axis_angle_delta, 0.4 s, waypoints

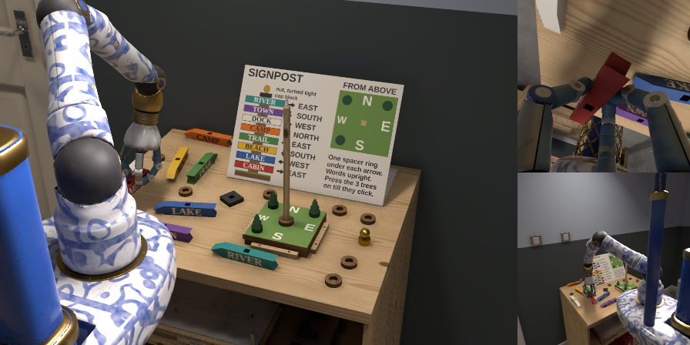R 459 177 835, -27 10 -96, -13 -99 -6, 16, tips 0 -23 147, 6 11 141, -5 11 141. Base. Camera -708 -616 1666, 80 32 -51, 37 -93 -2

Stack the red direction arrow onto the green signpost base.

position: 0.8 -4.6 11.7; rotation: 0.01 -0.15 0.99 24.6; gripper: 0.1; thumb: 0.0 2.7 -1.4; index: -1.6 -1.7 -1.4; middle: 1.7 -1.7 -1.5
base: 0.0 0.0 0.0
